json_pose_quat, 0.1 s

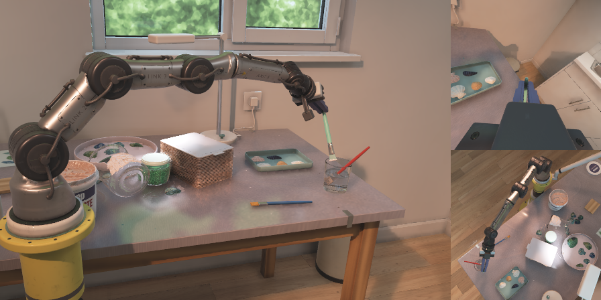R 743 -322 244, 84 -18 -52, 4 -93 38, 7. Camera -459 -617 541, 83 43 -34, 47 -88 4
{"arm": {"position": [0.743, -0.322, 0.244], "rotation": [0.160, 0.864, 0.109, 0.465], "gripper": 0.007}}

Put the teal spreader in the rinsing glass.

{"arm": {"position": [0.739, -0.328, 0.209], "rotation": [0.160, 0.863, 0.109, 0.466], "gripper": 0.000}}
